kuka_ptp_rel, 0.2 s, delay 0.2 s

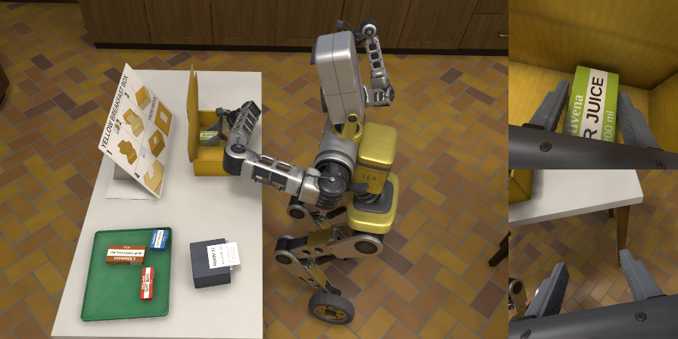R joints -37 46 104 125 -67 110 -17, 193 -455 175, 70 25 -67, 34 -94 0, 60. L joints 94 -1 -102 86 -134 92 107, 540 -35 33, 73 23 -64, 30 -95 0, 55. Torso joints 235. Base. Camera 45 1075 1287, 17 -62 -77, -96 -29 2

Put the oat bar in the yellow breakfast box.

L: PTP_REL {A1 0.66, A2 0.02, A3 0.59, A4 0.24, A5 0.58, A6 0.51, A7 -0.37}
L: GRIP(62.7)
